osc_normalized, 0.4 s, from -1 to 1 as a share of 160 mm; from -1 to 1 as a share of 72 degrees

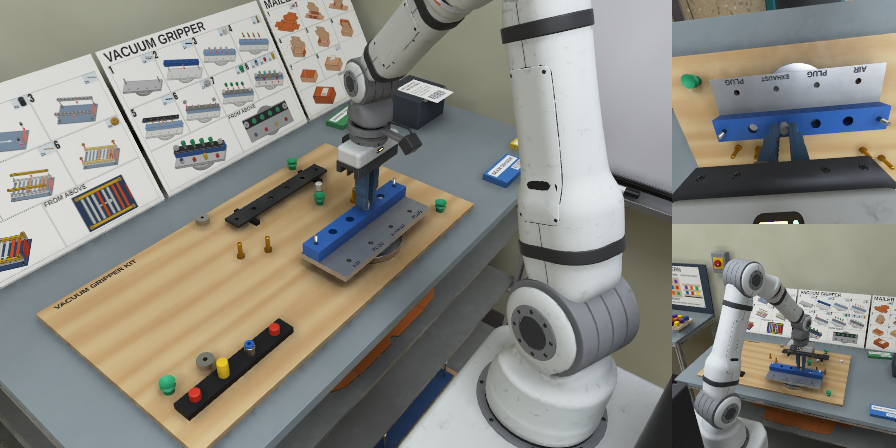R 469 -161 84, 0 0 -100, 1 100 0, 13. Base. Camera -35 549 680, 50 -62 -60, -78 -63 1

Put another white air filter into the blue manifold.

[-0.002, 0.000, -0.036, 0.000, 0.000, 0.000, 1.00, 0.000, 0.000, 0.000]
